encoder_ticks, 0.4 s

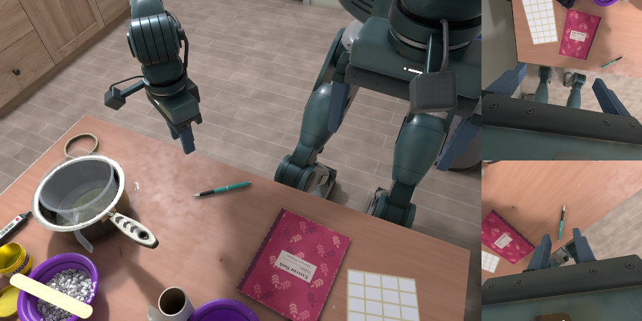R joints 104 53 -107 101 -83 83 -110, 469 -260 202, 1 0 -100, -40 -92 0, 36. L joints 118 21 -96 81 -65 98 -120, 475 75 383, 0 0 -100, 0 -100 0, 110. Torso joints 216. Camera 776 87 680, -51 -37 -78, -51 86 -6
3232,2646,832,3196,1104,2990,798,36,3393,2290,955,2969,1312,3168,684,110,216

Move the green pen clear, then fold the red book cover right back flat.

3130,2628,792,3263,1001,2881,1086,30,3393,2289,955,2968,1312,3168,684,110,216
